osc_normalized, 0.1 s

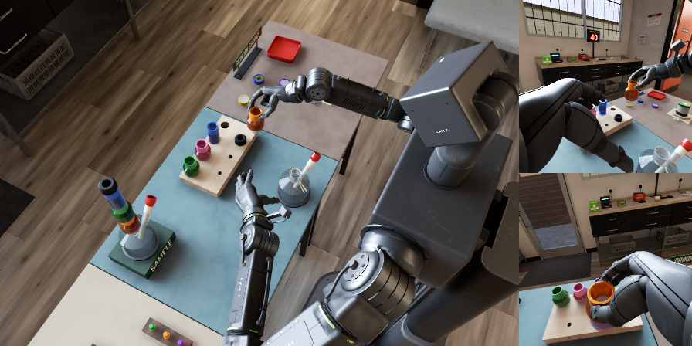R 550 -202 234, 27 69 -67, 94 -35 1, 29, tips 12 19 104, 19 61 105, 5 61 105, -8 34 48, -18 34 43. L 403 17 262, 0 -77 -64, -94 23 -26, 81, tips 13 10 103, 18 -89 104, 3 -90 105, -11 -90 102, -24 -88 86. Base. Camera 121 509 1257, 27 -45 -85, -86 -50 0

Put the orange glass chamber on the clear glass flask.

[-0.133, 0.042, 0.029, 0.000, 0.000, 0.106, 0.64, 0.000, 0.000, 0.000, 0.000, 0.000, 0.000, 0.000, 0.000, 0.000, 0.000, 0.005, -0.006, -0.002, 0.006, 0.001, 0.000, -0.002, 0.000, 0.000, 0.000, 0.000, -1.00, 0.000, 0.000, 0.000, 0.000, 0.000, 0.000, 0.000, 0.000, 0.000, 0.000, 0.000, 0.000, 0.000, 0.000, 0.000, 0.000, 0.000, 0.000]
